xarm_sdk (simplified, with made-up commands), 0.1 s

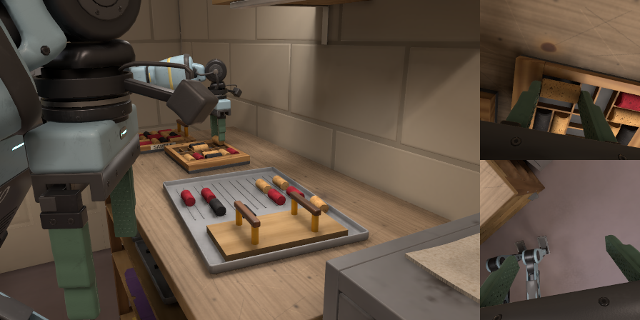R 403 -364 192, 0 0 -100, 0 -100 0, 110. L 466 615 56, 0 0 -100, 42 -91 0, 48. Base. Camera 509 -666 369, 2 95 -30, 100 -3 -2
right.set_servo_cartesian([402.6, -364.0, 192.2, 180.0, 0.0, 0.0])
right.set_gripper_position(850)
left.set_servo_cartesian([466.1, 614.8, 56.1, -179.8, -0.1, 25.1])
left.set_gripper_position(373)
base.move(0.0, 0.0, 0.0)

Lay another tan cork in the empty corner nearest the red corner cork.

right.set_servo_cartesian([402.8, -363.8, 192.4, 180.0, 0.0, 0.0])
left.set_servo_cartesian([466.0, 614.8, 44.4, -179.9, -0.1, 25.1])
left.set_gripper_position(342)
base.move(-0.1, -0.1, 0.0)
